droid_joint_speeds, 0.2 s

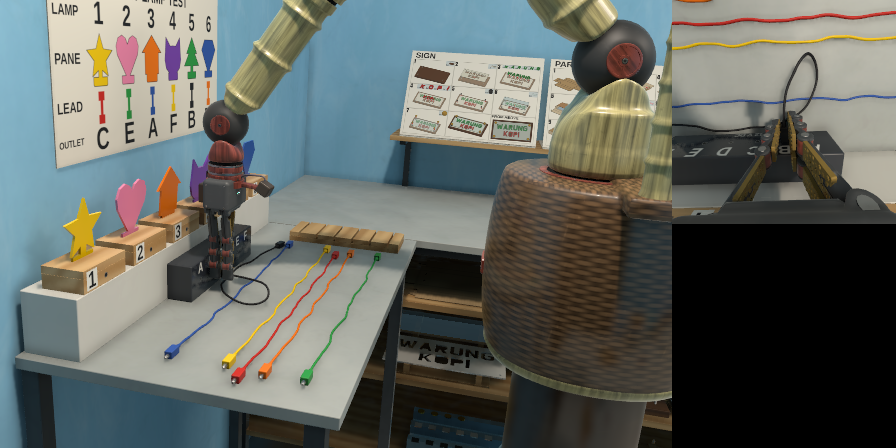R joints -8 44 33 69 -1 34 8, 682 95 46, 0 -1 -100, -2 100 -1, 13. Torso joints 342. Base. Camera 206 1171 471, 23 -94 -27, -97 -25 6

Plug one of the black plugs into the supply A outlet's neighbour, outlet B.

[0.00, 0.01, -0.01, -0.01, 0.00, 0.01, 0.00, 0.83, 0.000, 0.000, 0.000, 0.00]
